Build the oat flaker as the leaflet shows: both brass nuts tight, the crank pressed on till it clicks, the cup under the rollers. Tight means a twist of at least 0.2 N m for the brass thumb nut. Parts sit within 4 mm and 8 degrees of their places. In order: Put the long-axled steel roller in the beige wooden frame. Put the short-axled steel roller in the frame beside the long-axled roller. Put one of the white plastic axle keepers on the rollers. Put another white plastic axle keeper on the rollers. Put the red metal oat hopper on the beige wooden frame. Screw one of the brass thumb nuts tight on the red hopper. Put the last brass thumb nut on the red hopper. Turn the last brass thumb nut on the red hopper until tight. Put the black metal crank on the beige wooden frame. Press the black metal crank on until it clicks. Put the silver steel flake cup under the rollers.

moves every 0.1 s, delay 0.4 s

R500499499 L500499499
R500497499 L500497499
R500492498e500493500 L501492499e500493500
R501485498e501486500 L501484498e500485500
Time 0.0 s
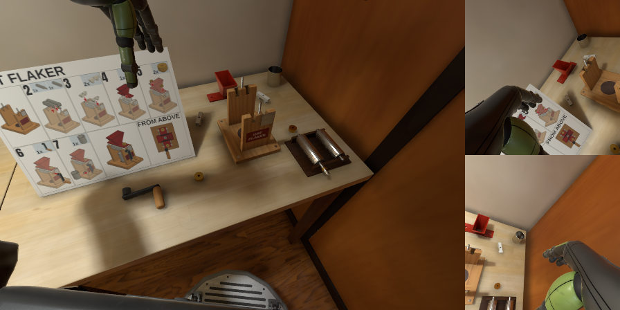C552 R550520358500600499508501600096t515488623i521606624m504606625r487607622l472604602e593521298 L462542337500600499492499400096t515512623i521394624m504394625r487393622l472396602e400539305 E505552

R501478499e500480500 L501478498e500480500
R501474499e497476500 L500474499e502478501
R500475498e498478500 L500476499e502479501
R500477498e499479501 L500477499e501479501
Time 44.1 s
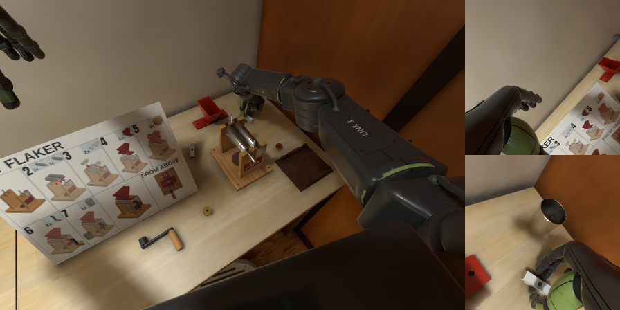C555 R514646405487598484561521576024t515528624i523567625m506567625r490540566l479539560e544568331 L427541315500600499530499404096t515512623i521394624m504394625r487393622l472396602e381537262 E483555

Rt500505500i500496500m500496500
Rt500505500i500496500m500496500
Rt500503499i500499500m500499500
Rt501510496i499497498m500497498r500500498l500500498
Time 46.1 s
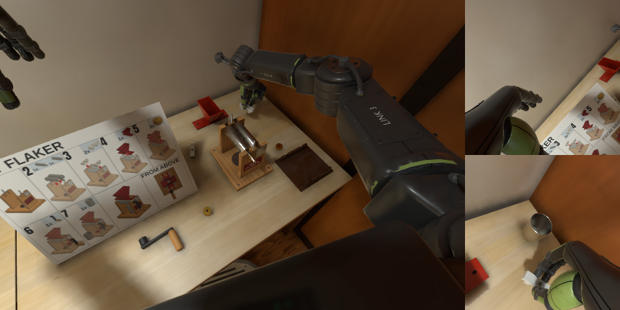C555 R514628404488598483555520581009t515536624i524560625m506560625r490541557l478541552e556555333 L427541315500600499530499404096t515512623i521394624m504394625r487393622l472396602e381537262 E483555

R495467487499482500500
R495470485500482500500
R494476481500482500500
R492481478500482500500
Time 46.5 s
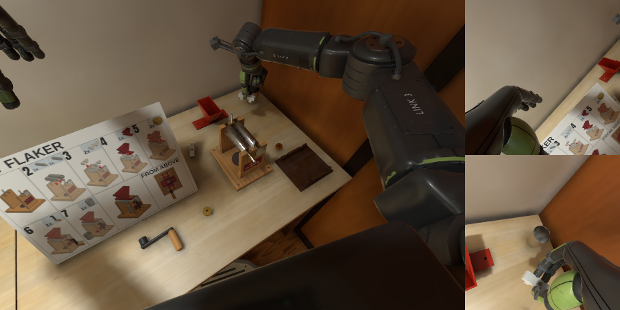C555 R512612399494598481530520593009t515536624i524560625m506560625r490543556l478542551e565546333 L427541315500600499530499404096t515512623i521394624m504394625r487393622l472396602e380537262 E483555

R490488473500482500500
R488493470500482500500
R487496467499482500500
R488494467499482500500
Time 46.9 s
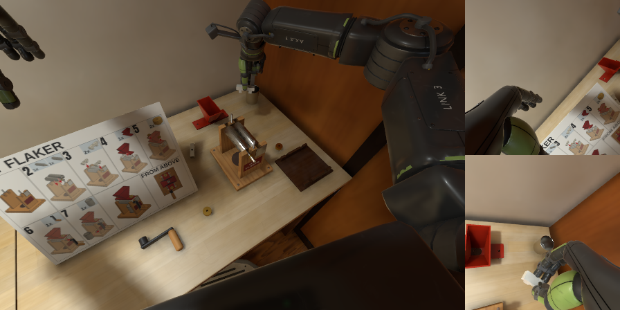C555 R510601392500598480504520598009t515536624i524560625m506560625r490543556l478542551e572541331 L427541315500600499530499404096t515512623i521394624m504394625r487393622l472396602e380537263 E483555

R489490469500482500500
R489484471500482500500
R490487474499483500500
R493499479499486500500
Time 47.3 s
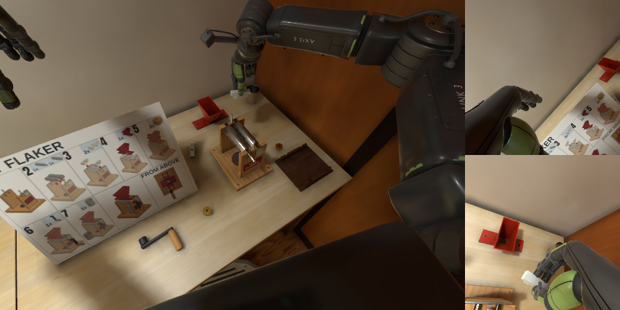C555 R504598379505598480477520595009t515536624i524560625m506560625r490543556l478542551e577540329 L427541315500600499530499404096t515512623i521394624m504394625r487393622l472396602e380537263 E483555

R495511486499491500500
R498518493500496500500
R500516498
R501507499500500501500
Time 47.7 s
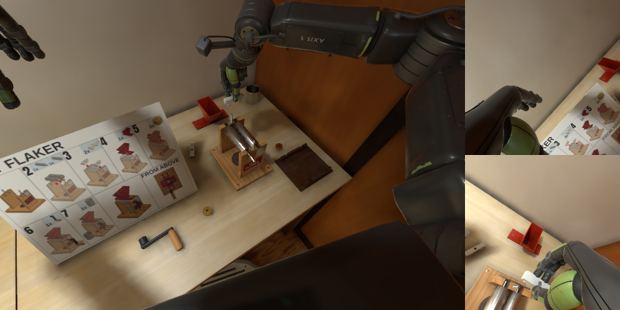C555 R500593368510598482453520586009t515536624i524560625m506560625r490543556l478542551e580539328 L427541315500600499530499404096t515512623i521394624m504394625r487393622l472396602e380537263 E483555

hold
hold
hold
R500500499
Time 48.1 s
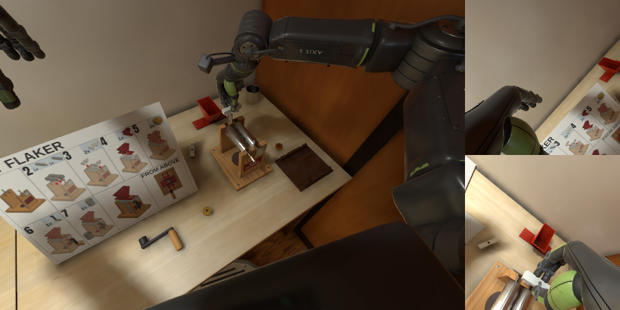C555 R499600366511598483448520583009t515536624i524560625m506560625r490543556l478542551e580542328 L426541315500600499530499404096t515512623i521394624m504394625r487393622l472396602e380537263 E483555

R500503499501500500500
R500504499
R500504498502501501500
R500505498
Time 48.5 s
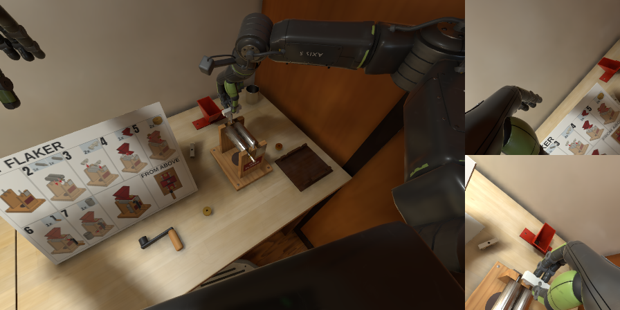C555 R499600366511598483448520583009t515536624i524560625m506560625r490543556l478542551e580542328 L427541315500600499530499404096t515512623i521394624m504394625r487393622l472396602e380537263 E483555

R500505499
R500505499
R500505499
R501504499
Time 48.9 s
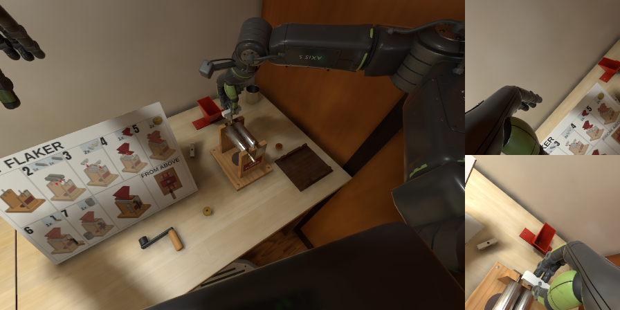C555 R499602365510598485448518584009t515536624i524560625m506560625r490543556l478542551e581543328 L427541315500600499530499404096t515512623i521394624m504394625r487393622l472396602e380537263 E483555

R501504499
R500504499e497498501
R500504499i498492497m500492496e497498501
R500504499e498503501
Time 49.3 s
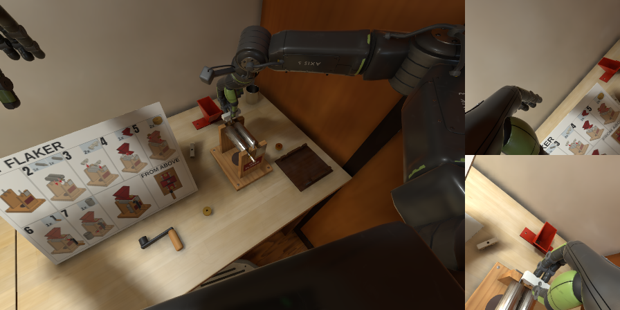C555 R499605365510598485448518584009t515536624i524560625m506560625r490543556l478542551e580544329 L427541315500600499530499404096t515512623i521394624m504394625r487393622l472396602e380537263 E483555

R501505499e498505501
R501505499
R501505499
R500504499
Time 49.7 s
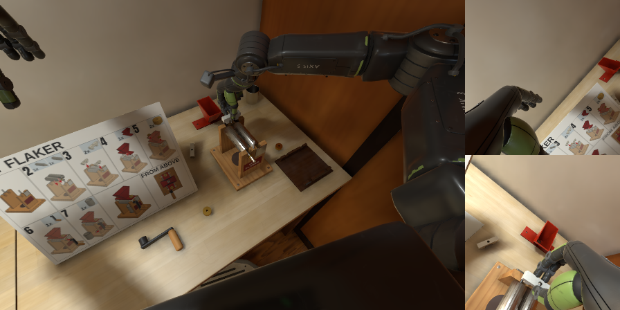C555 R499607365510598485448518584009t515536624i523560625m506560625r490543556l478542551e580545329 L427541315500600499530499404096t515512623i521394624m504394625r487393622l472396602e380537263 E483555

R500504499
R500505499
R500505499
hold
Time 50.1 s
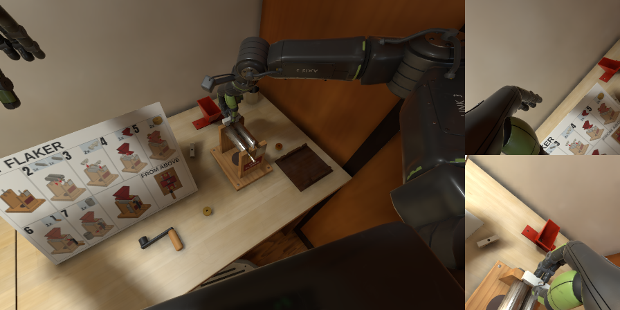C555 R499610365510598485448518584009t515536624i523560625m506560625r490543556l478542551e580546329 L427541315500600499530499404096t515512623i521394624m504394625r487393622l472396602e380537263 E483555

hold
Rt501513496i499494498m500494497
Rt500505499i500497500m500497499
Rt500499500i500501500m500501500
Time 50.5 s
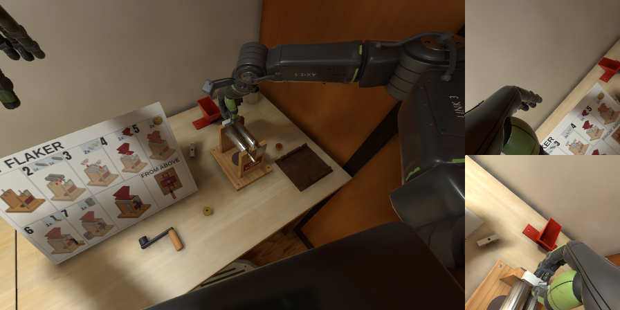C555 R499612366510598485448518584009t515535624i523560625m506560624r490543556l478542551e580547329 L427541315500600499530499404096t515512623i521394624m504394625r487393622l472396602e380537263 E483555

Rt500497500i500503500m500503500
R501501498t500496500i500505500m500505500
Rt500491500i500509500m500508500r500498504l501498502
Ri500506501m500506501l501497503
Rt500495500i500503500r500498507l500498505
Rr500499505
Ri501499500r500499504l500500503
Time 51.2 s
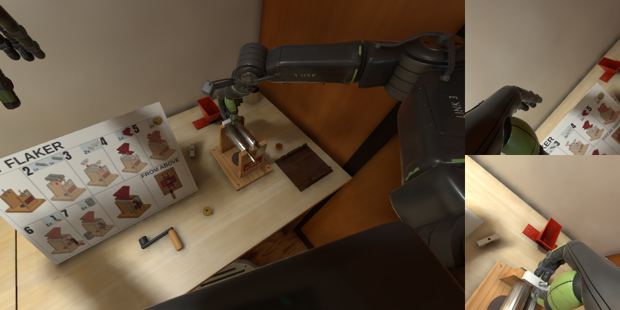C555 R499612365510598485448518584017t515532624i523564625m507564624r490543556l478542551e580547329 L427541315500600499530499404096t515512623i521394624m504394625r487393622l472396602e380537263 E483555

Rr500500502
Rr500500502l501500502
Rr500500502
R500498499l500500502
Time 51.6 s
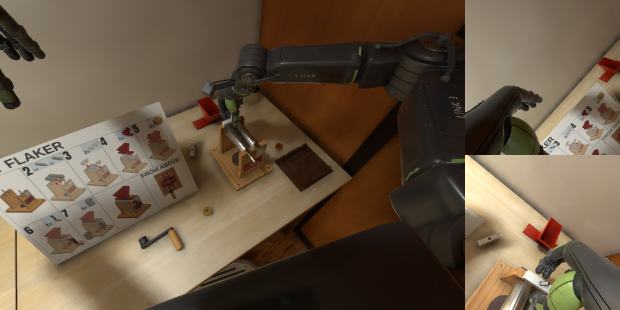C555 R499612365510598485448518584028t515525624i523568625m507569625r490540563l478539556e580547329 L427541315500600499530499404096t515512623i521394624m504394625r487393622l472396602e380537263 E483555

R500491499
R500483499l500500501
R501476499
R501472499
R501475499
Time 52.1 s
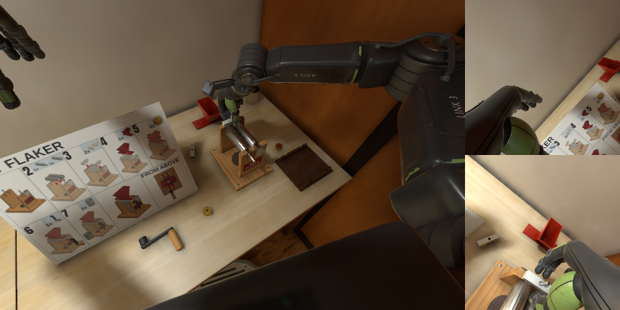C555 R499611365510598485448518584028t515525624i524568625m507569625r490540566l478539559e580546329 L427541315500600499530499404096t515512623i521394624m504394625r487393622l472396602e380537263 E483555

R500481498
R500489499
R501495499
hold
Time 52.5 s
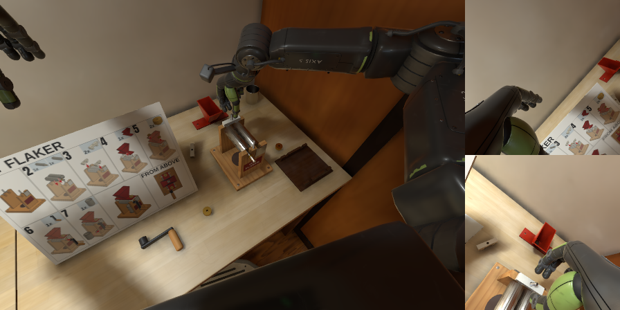C555 R499601365510598485448518584028t515525624i524568625m507569625r490540566l479539559e581542328 L427541315500600499530499404096t515512623i521394624m504394625r487393622l472396602e380537263 E483555

hold
hold
hold
B500500498
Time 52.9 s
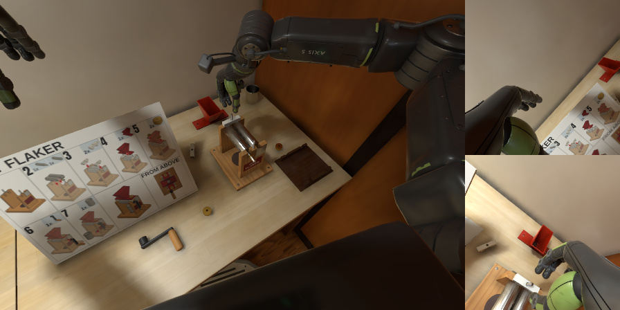C555 R499598365510598485448518584028t515525624i524568625m507569625r490540566l479539559e581541328 L427541315500600499530499404096t515512623i521394624m504394625r487393622l472396602e380537263 E483555

B498500492
B496501481
B493501469
B490502458
B488502449
B486502440
